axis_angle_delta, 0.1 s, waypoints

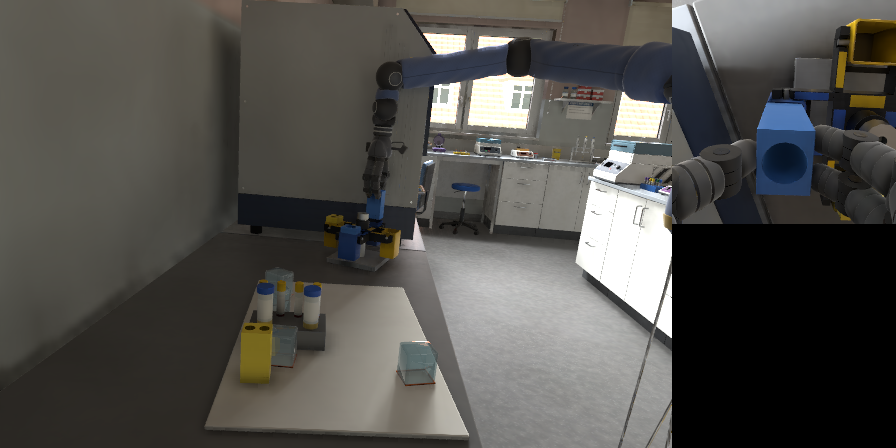R 705 -728 215, 1 0 -100, 47 88 1, 33, tips 0 -28 176, 15 27 178, -15 28 178. Base. Camera 922 786 463, -6 -97 -24, -100 4 7

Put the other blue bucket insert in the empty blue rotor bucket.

position: 0.3 0.0 -0.2; rotation: -0.21 0.56 -0.80 0.3; gripper: 1.9; thumb: 0.0 1.4 -0.5; index: 0.0 -1.2 -0.4; middle: 0.0 -1.1 -0.3
base: 0.0 0.0 0.0
